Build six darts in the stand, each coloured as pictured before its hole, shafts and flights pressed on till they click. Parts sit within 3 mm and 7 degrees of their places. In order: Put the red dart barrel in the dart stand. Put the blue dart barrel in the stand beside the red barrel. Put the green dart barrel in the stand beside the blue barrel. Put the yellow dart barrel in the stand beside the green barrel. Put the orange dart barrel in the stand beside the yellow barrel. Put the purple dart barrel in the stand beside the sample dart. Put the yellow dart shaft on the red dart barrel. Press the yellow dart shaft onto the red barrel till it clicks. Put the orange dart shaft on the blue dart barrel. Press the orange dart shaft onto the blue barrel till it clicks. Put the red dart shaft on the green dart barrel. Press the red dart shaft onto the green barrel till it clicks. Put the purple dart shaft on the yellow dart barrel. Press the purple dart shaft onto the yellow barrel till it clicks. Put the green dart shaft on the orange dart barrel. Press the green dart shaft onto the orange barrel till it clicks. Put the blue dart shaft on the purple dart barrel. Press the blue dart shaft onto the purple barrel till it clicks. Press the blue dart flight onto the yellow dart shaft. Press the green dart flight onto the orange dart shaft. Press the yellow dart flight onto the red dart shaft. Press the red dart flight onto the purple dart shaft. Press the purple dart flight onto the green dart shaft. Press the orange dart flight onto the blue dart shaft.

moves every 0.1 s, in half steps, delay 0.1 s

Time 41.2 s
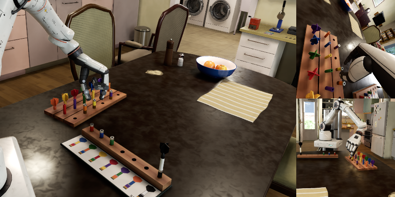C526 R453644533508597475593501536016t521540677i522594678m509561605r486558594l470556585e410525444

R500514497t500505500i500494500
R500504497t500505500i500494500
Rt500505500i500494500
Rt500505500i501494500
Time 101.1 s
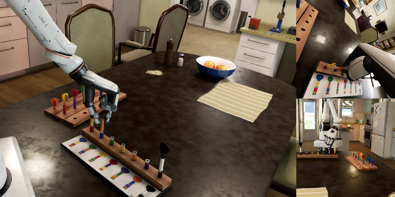C526 R469634471513597477586501552001t521549676i523578678m509564590r486560580l469559573e410499394

hold
Rt501504499i501496499
R499498498t500501500i500499500
Rt500499500i500501500
R500498497t500498500i500501500
R500494497t500498500i500502500
R502486499t500497500i499503500
R504472502502500499500t500492500i498511499m500500503r500498503l500499502
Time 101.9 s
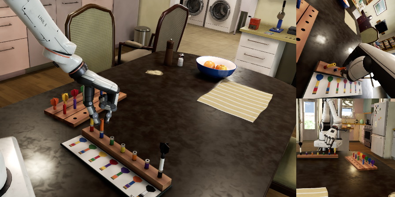C526 R469633471513597477586501552004t521547676i523580679m509564590r486560580l469559573e409498394

R510462505503498495500t500487500i498516499m500498509r500498509l501497507
R518466511506496489500t501487500i499517500m500499506l500498505
R523478514510496484500t501493500m499498509r500499505l501498507
R522492513508496485500t501498500m499499507r500500503l501499506
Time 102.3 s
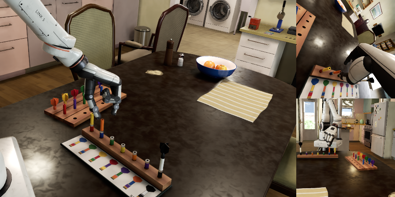C526 R472626474519596481584494553025t521534676i521597678m509563597r486558588l469557578e408498390

R514500509505498490500t500501500m500499507r500500503l501498504
R507504505503498495500r500500503l501500503
R501508502m500501502r500500503
R497514497500500500500r500500503
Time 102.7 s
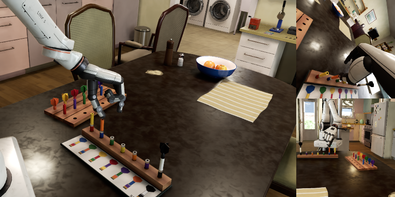C526 R475626476525596485583487555026t522534676i522600678m509561604r486557591l470555584e408498391

R493520495
R489524494m500500501
R491528492498500501500t504496502
R496526493
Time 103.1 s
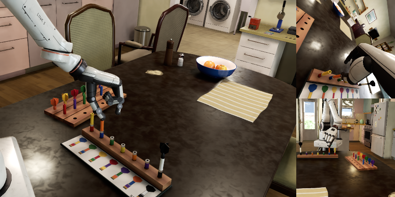C526 R474629476525596484583488555019t516540674i522600678m509562605r486557594l470556584e409498393

R502522493t509490503
R508512493t511488503
R510500494503502497500t513486504
R511490498505502496500t513487503
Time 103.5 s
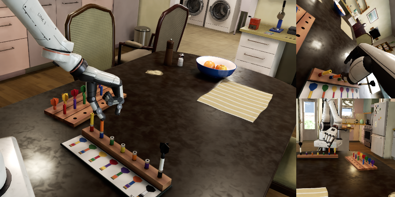C526 R474628476524596483583489555024t519536676i522600678m509562605r486557594l470556584e409498393

R510484499505500496500t511490502
R507490499
Rt501499500
Rt498502500
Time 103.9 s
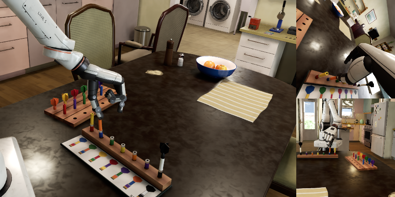C526 R476626476525596485583487554033t528527678i522600678m509562605r486557594l470556584e408498392

Rt497504499
Rt495505499
Rt495505499
hold
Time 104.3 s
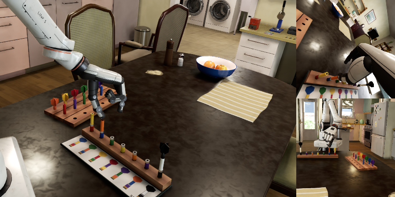C526 R476626476525596485583487554029t524531677i522600678m509562605r486557594l470556584e408498392

hold
R496486501
R488476508
R469478522500504503500
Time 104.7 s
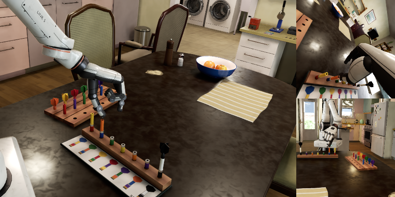C526 R475624477525596485583486554026t522533677i522600678m509562605r486557594l470556584e408498391

R449490536498508504500
R434500550497508505500
R425510557495508507500
R422514560495508507500
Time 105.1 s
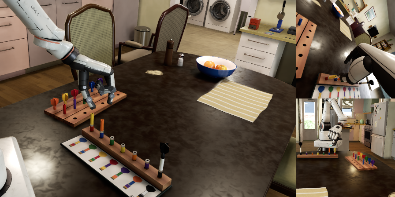C526 R461623487522596482586490549026t522533677i522600678m509562605r486557594l470556584e407499398

R423516557498510507500
R421516559498510507500
R423516557498508507500
R424516559497508508500
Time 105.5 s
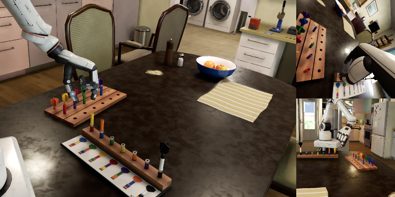C526 R446626499517596479590493544026t522533677i522600678m509562605r486557594l470556584e405502409

R427518556498508510500
R433522551499508508500
R443524542500506506500
R461526529500504503500
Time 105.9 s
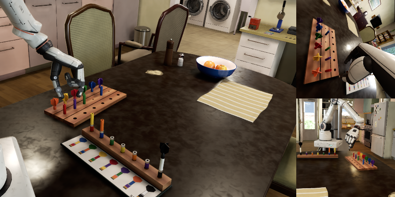C526 R430631511511596476593498538026t522533677i522600678m509562605r486557594l470556584e401508423

R479526516500502503500
R491520505
R498512501
hold
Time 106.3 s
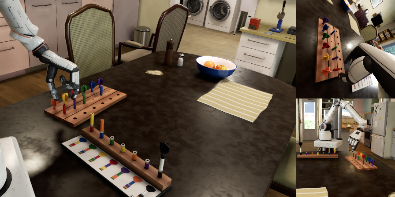C526 R425636514510596475593500536026t522533677i522600678m509562605r486557594l470556584e399512429

hold
hold
hold
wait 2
R499512498501502502500t500505500i500494500
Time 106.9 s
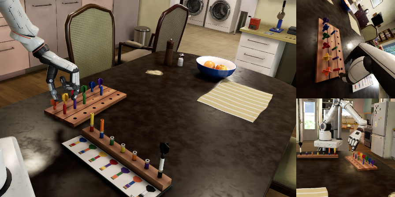C526 R425636514510596475593500536026t522533677i522600678m509562605r486557594l470556584e399512429

R497526500503502503500
R499536498t500505500i500494500
R500534497t500505500i500494500
R500526497t500505500i500494500
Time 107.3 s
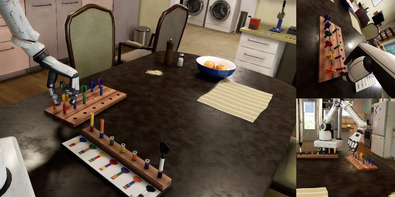C526 R425643514508597476593501536018t522538677i522594678m509562605r486557594l470556584e399514432

R500516497t499505500i500494500
Rt499505500i500493500
Rt499505500i500494500
Rt500505500i501493500
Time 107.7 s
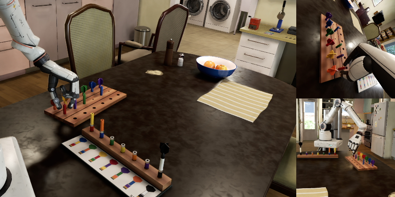C526 R425646514508597476593501536008t521544677i522586679m509562606r486557594l470556584e399515434

Rt500505500i501493500
Rt500505500i501493500
Rt500505500i501493500
Rt500503499i500496499
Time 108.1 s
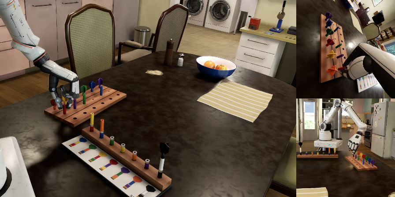C526 R425646514508597476593501536000t521549677i523579679m509562606r486557594l470556584e399515434

Rt501507498i501492497m500500497r500500497l500500497
Rt501508497i502491496m500499495r500500496l501500496
Rt501511497i501495497r500500496
Rt501510497i501496497m500500495r500500496l501501496
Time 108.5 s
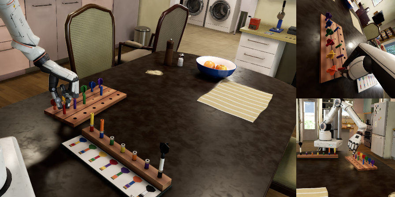C526 R425646514508597476593501536000t521549677i523577679m509561602r486557590l470556581e399515434

Ri501493497m500500495r500500496
Rr500501496l501501497
R500494500m500500496r500501496l500501497
R502486499m500500496r500501496l500501497
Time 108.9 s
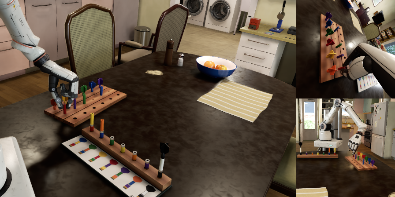C526 R425645514508597476593501536000t522551676i523579679m509561596r486558585l470557577e399515434

R507470496
R519456494m500500496r499501496l500501497
R545456487
R572460479m500501497r499502498l500501498
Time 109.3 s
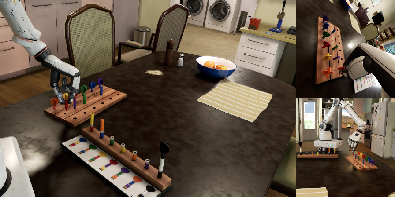C526 R428639514508597477593501536000t522551676i523579679m509562592r486558581l469559574e400513430

R590468469
R593472461500500497500m500502498r500502499
R591476452
R590476445
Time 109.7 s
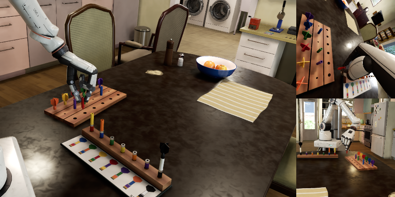C526 R447632507508597476593501536000t522551676i523579679m509563590r486560580l469559573e406508423

R585476436500500497500
R576476428
R569476421
R561478418499500496500
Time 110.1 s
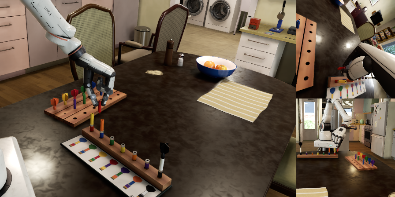C526 R465627492509597477593500536000t522551676i523579679m509564589r486560580l469559573e411503411

R553478409
R544480408500498497500
R536488413
R526496421
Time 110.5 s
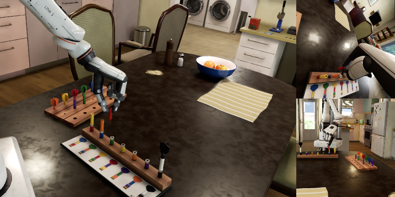C526 R476623473510597478593499537000t522551676i523579679m509564589r486560580l469559573e410499395

R518508442499502496500
R510516462
R503516482
R502510493
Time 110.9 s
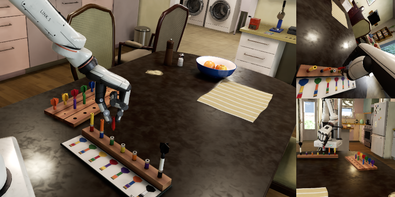C526 R480625462511597478593498536000t522551676i523579679m509564589r486560580l469559573e408498387

hold
R500502500
hold
hold
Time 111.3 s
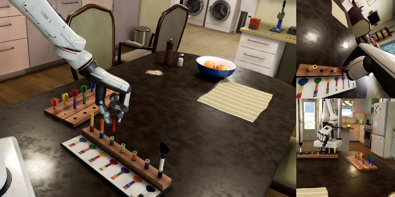C526 R480627462511597477593498536000t522551676i523579679m509564589r486560580l469559573e408498388

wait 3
R500500497500500503500
R500506497498500507500
R502510499497502508500
R503510500495504510500
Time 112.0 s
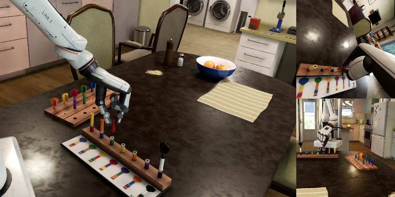C526 R480627462509597476593500536000t522551676i523579679m509564589r486560580l469559573e409498389

R502510499497502508500
R500510497
R500508497500500500500
R500506497
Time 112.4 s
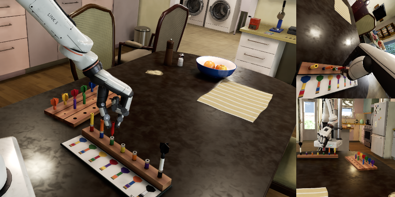C526 R480630462504596474594506535000t522551676i523579679m509564589r486560580l469559573e411498392

R502506499
R502506499
R502508499
R500508497
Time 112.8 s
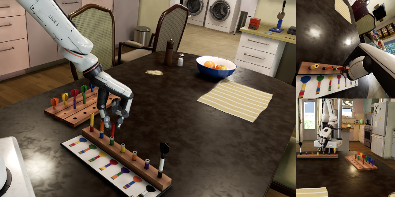C526 R480631462504596474594506535000t522551676i523579679m509564589r486560580l469559573e411499393

R499508498
R499508498
R499506498
hold
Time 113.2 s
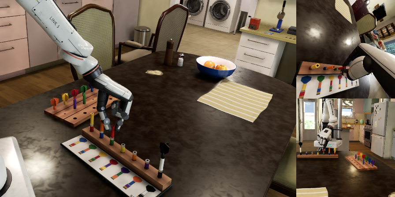C526 R480634462504596474594506535000t522551676i523579679m509564589r486560580l469559573e412499395

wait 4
R500502497
hold
hold
R502500499t501505499i501493498
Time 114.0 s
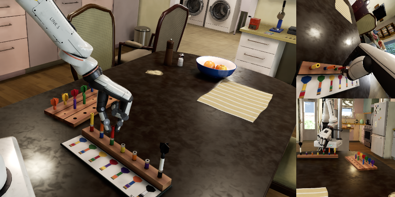C526 R480634462504596474594506535000t521551676i523579679m509564589r486560580l469559573e412499395

Rt500502499i500497499
R499500498t500499500i500501500
R499498498t500499500
R500492497t500499500i500502500
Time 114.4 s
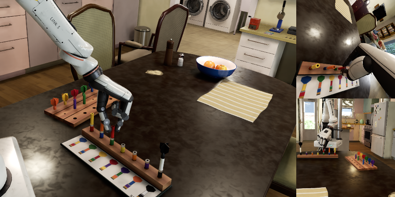C526 R480634462504596474594506535001t521549677i523579679m509564589r486560580l469559573e412499395

R502486499t500498500i500502500
R504472502502500496500t500496500i499505500m500500501r500500501l500500501
R510462505503498492500t500490500i498512500m500501505r500498506l500500504
R518466508507496483500t500486500i498516500m500497510r500498505l501497507
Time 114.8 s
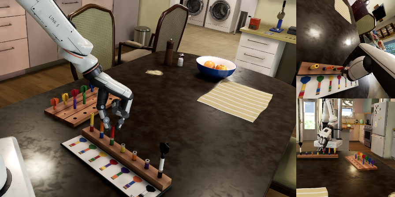C526 R480631462505596474594505535005t521547677i523582679m509564589r486560580l469559573e411498393

R525478510509494476500t500488500i499514500m500499506r500496506l501498504
R522490510508494479500t500494500m499498509r500499507l501496505
R515500508507496486500m499500507l501499506
R508506503m500498505r500501505
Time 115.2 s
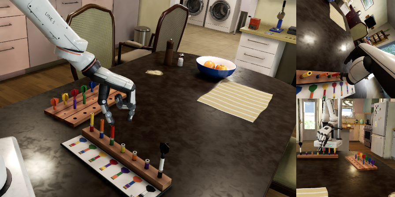C526 R485626465519596480592490538026t521534677i521598679m509562598r486556588l469556579e409498390

R502508499500498497500i500500499m500500503r500500503l501500503
R496514498l500500501
R490520498500500500500m500501502
R490526495498502501500r500500501
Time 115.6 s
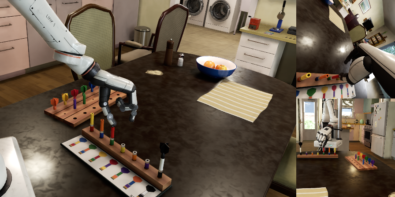C526 R486627465522596481591487539024t519535676i522599678m509561604r486557593l470555584e410498392

R492530494t505497501
R495526494t508494502
R499522493500500500500t511491503
R506514492502500499500t513489503
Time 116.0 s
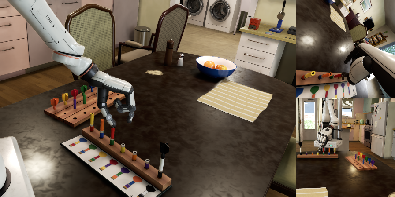C526 R484629465521596480591488539019t513541674i522600678m509562605r486557594l469555585e411498394

R512502492t515488503
R512492495505500496500t515488503
R511486498
R506490498t507494502
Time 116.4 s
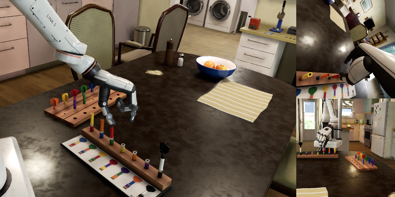C526 R486627465521596480591488539027t524533676i522600678m509562605r486557594l469555585e410498392

R502496499502500496500t502498501
Rt499500500
Rt498501500
R500496500t496502499
